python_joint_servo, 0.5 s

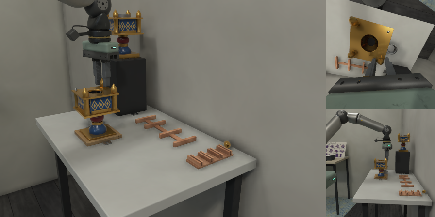R joints -53 39 -47 86 30 68 163, 564 213 155, 0 0 -100, -30 95 0, 25. Torso joints 499. Base. Camera 230 -583 357, 55 77 -32, 82 -57 1
arm.servo_j([-0.925, 0.673, -0.825, 1.501, 0.517, 1.192, 2.849])
arm.gripper.move(0.025)
torso.move(0.499)
base.move(0.000, 0.000, 0.000)

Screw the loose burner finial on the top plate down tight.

arm.servo_j([-0.804, 0.611, -0.622, 1.501, 0.376, 1.150, 2.003])
